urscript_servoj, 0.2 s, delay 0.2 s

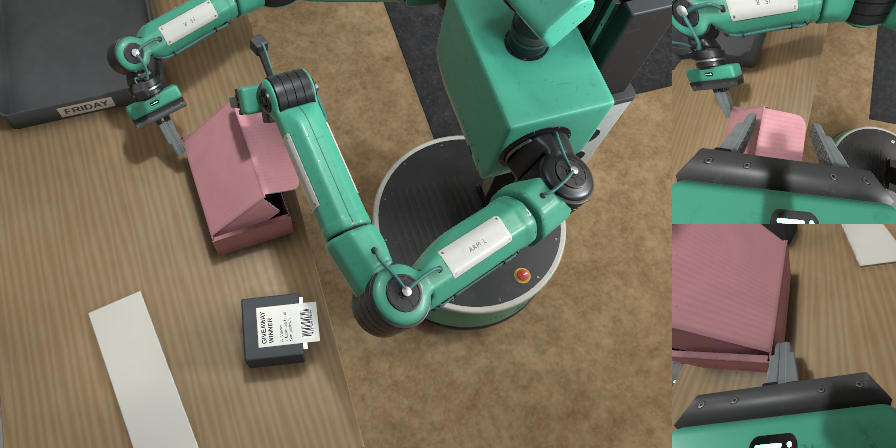R joints 81 25 -70 56 -58 86 -76, 729 -97 72, -21 73 -65, 96 28 0, 0. L joints 105 24 -82 104 -83 64 -6, 550 -77 219, 23 -56 -79, -97 -9 -22, 76. Torso joints 456. Base. Camera 589 653 1310, -10 -37 -92, -97 26 0
servoj([1.4062, 0.4438, -1.2203, 0.9800, -1.0114, 1.5078, -1.3311]) # right
rq_move(255) # right
servoj([1.8380, 0.4268, -1.4355, 1.8163, -1.4413, 1.1112, -0.0966]) # left
rq_move(79) # left
set_torso([0.456])
set_base([0.000, 0.000, 0.0000])

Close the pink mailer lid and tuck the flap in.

servoj([1.4061, 0.4444, -1.2201, 0.9809, -1.0113, 1.5076, -1.3308]) # right
rq_move(254) # right
servoj([1.8250, 0.4250, -1.4407, 1.7694, -1.4614, 1.1058, -0.1507]) # left
set_base([0.000, 0.000, 0.0003])
